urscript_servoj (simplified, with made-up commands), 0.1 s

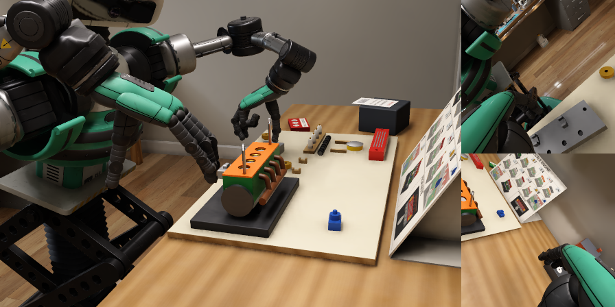R joints 122 93 -76 107 107 -83 -12, 459 -398 1027, 0 1 -100, 87 50 1, 96, tips 15 -12 123, 21 106 124, 4 106 125, -13 107 122, -28 104 102. L joints 119 52 -101 109 128 -111 -125, 387 204 882, -1 0 -100, 99 -12 -1, 66, tips 15 -6 125, 23 -87 126, 6 -87 125, -10 -40 66, -22 -39 60. Torso joints 141. Base. Camera 759 -907 1256, -35 87 -34, 93 36 -6
right: servoj([2.1302, 1.6297, -1.3251, 1.8714, 1.8754, -1.4497, -0.2089])
right: rq_move(0)
right: set_thumb([0.015, -0.012, 0.123])
right: set_index([0.021, 0.106, 0.124])
right: set_middle([0.004, 0.106, 0.125])
right: set_ring([-0.013, 0.107, 0.122])
right: set_little([-0.028, 0.104, 0.102])
left: servoj([2.0735, 0.9048, -1.7567, 1.9062, 2.2266, -1.9361, -2.1880])
left: rq_move(80)
left: set_thumb([0.015, -0.006, 0.125])
left: set_index([0.023, -0.087, 0.126])
left: set_middle([0.006, -0.087, 0.125])
left: set_ring([-0.010, -0.040, 0.066])
left: set_little([-0.022, -0.039, 0.060])
set_torso([0.141])
set_base([0.000, 0.000, 0.0000])

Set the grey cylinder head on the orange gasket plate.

right: servoj([2.1326, 1.6300, -1.3228, 1.8714, 1.8766, -1.4526, -0.2082])
left: servoj([2.0787, 0.9108, -1.7637, 1.9138, 2.2250, -1.9273, -2.1871])
left: set_thumb([0.015, -0.007, 0.124])
left: set_middle([0.006, -0.088, 0.125])
left: set_little([-0.021, -0.038, 0.059])
set_base([0.000, 0.000, -0.0001])
